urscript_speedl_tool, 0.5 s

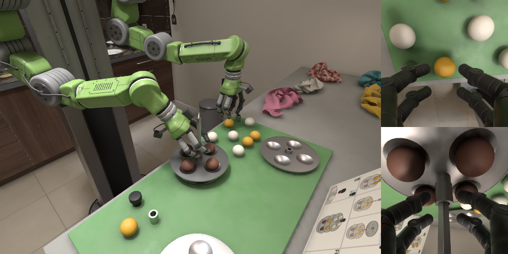R 23 403 501, 62 79 -2, 4 0 100, 35, tips 18 -25 147, 18 26 147, -18 25 146, -18 -25 147. L 152 415 745, 0 100 0, -76 0 -65, 37, tips 19 26 146, 18 -27 146, -18 -26 146, -18 26 146. Base. Camera 503, -2 55 84, 100 3 0

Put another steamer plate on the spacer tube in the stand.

speedl(in_tool([0.000, 0.000, -0.074, 0.00, 0.00, 0.00]), a=5) # right
rq_move(184) # right
set_thumb([0.000, 0.000, 0.000]) # right
set_index([0.000, 0.000, 0.000]) # right
set_middle([0.000, 0.000, 0.000]) # right
set_ring([0.000, 0.000, 0.000]) # right
speedl(in_tool([0.000, 0.000, 0.000, 0.00, 0.00, 0.00]), a=5) # left
rq_move(180) # left
set_thumb([0.000, 0.000, 0.000]) # left
set_index([0.000, 0.000, 0.000]) # left
set_middle([0.000, 0.000, 0.000]) # left
set_ring([0.000, 0.000, 0.000]) # left
set_base([0.000, 0.000, 0.000])
